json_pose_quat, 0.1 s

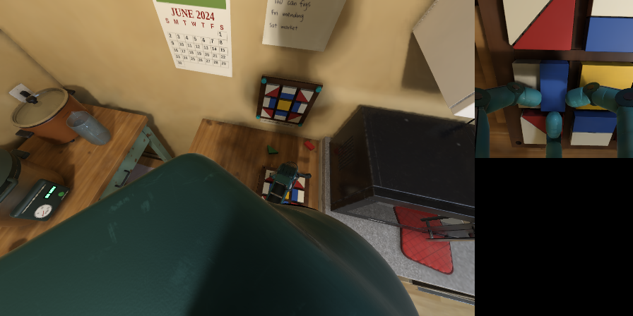R 423 156 31, -2 3 -100, -98 -20 1, 25, tips 0 -25 137, 21 12 137, -12 7 133. Base. Head 54 62. Camera 67 52 846, 27 37 -89, 81 -59 0
{"arm": {"position": [0.423, 0.156, 0.031], "rotation": [0.006, -0.775, 0.632, 0.018], "gripper": 0.025, "thumb": [0.000, -0.025, 0.137], "index": [0.021, 0.012, 0.137], "middle": [-0.012, 0.007, 0.133]}, "base": [0.000, 0.000, 0.000], "head": [0.937, 1.089]}

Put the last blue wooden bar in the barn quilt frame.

{"arm": {"position": [0.423, 0.156, 0.029], "rotation": [0.004, -0.775, 0.632, 0.007], "gripper": 0.011, "thumb": [0.000, -0.018, 0.133], "index": [0.012, 0.005, 0.131]}}
